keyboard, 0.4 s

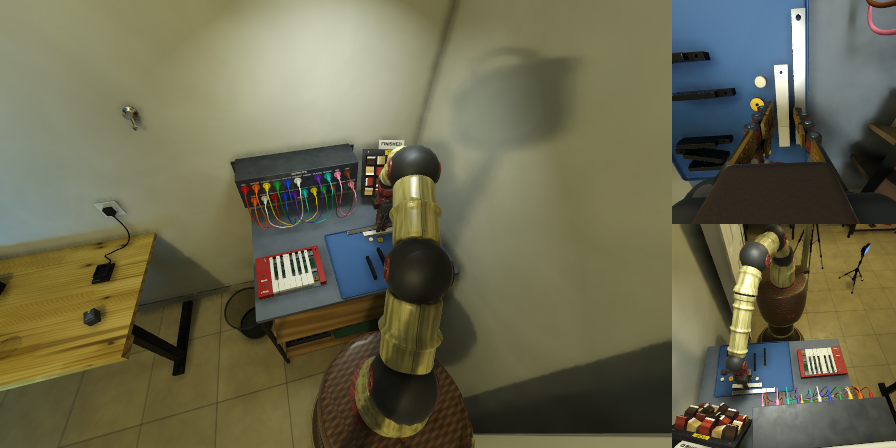R 204 897 748, 0 100 0, -22 0 98, 31. Base. Camera 964, 0 77 64, 100 0 0

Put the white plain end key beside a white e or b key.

> d1 f5 s1
